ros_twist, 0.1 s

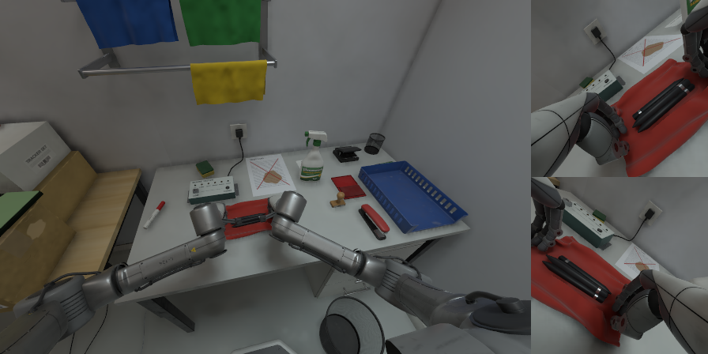R 580 -143 752, -1 0 -100, 100 4 -1, 8, tips 17 40 133, 24 63 135, 7 65 135, -12 66 132. L 586 61 753, -1 -1 -100, -100 3 1, 13, tips 16 -36 134, 25 -65 135, 7 -66 136, -11 -67 131. Base. Head -11 43. Camera 136 -17 1412, 72 -15 -68, -20 -98 0

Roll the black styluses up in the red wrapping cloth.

right_twist: {linear: {x: -0.001, y: 0.001, z: -0.014}, angular: {x: 0.00, y: 0.00, z: 0.00}}
right_gripper: {position: 0.014}
right_thumb: {thumb_x: 0.000, thumb_y: 0.000, thumb_z: 0.000}
right_index: {index_x: 0.000, index_y: 0.000, index_z: 0.000}
right_middle: {middle_x: 0.000, middle_y: 0.000, middle_z: 0.000}
right_ring: {ring_x: 0.000, ring_y: 0.000, ring_z: 0.000}
left_twist: {linear: {x: 0.001, y: -0.001, z: -0.017}, angular: {x: 0.00, y: 0.00, z: 0.00}}
left_gripper: {position: 0.014}
left_thumb: {thumb_x: 0.000, thumb_y: 0.000, thumb_z: 0.000}
left_index: {index_x: 0.000, index_y: 0.000, index_z: 0.000}
left_middle: {middle_x: 0.000, middle_y: 0.000, middle_z: 0.000}
left_ring: {ring_x: 0.000, ring_y: 0.000, ring_z: 0.000}
cmd_vel: {linear: {x: 0.000, y: 0.000}, angular: {z: 0.00}}
head: {pan: 0.00, tilt: 0.00}
